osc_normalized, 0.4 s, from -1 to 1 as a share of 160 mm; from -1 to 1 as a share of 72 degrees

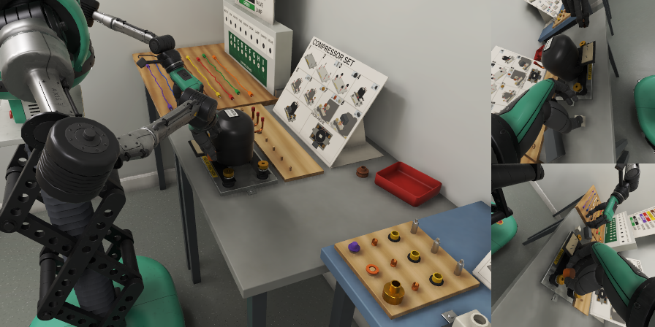R 347 -160 931, 34 0 -94, -2 100 0, 16, tips 15 29 124, 24 61 125, 6 60 125, -10 43 56, -22 42 51. L 360 135 906, 0 0 -100, -51 86 1, 31, tips 15 -24 124, 23 -70 126, 6 -70 125, -10 -40 66, -21 -39 59. Base. Camera 109 -1034 1485, 30 78 -55, 93 -36 -1

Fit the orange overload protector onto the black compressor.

[-0.016, 0.585, 0.012, -0.002, -0.008, 0.000, 0.99, 0.001, 0.029, -0.011, -0.001, -0.014, -0.004, 0.000, 0.000, 0.000, 0.000, 0.000, 0.000, 0.000, 0.000, 0.000, 0.000, 0.000, 0.000, 0.000, 0.000, 0.000, 0.35, 0.000, 0.000, 0.000, 0.000, 0.000, 0.000, 0.000, 0.000, 0.000, 0.000, 0.000, 0.000, 0.000, 0.000, 0.000, 0.000, 0.000, 0.000]
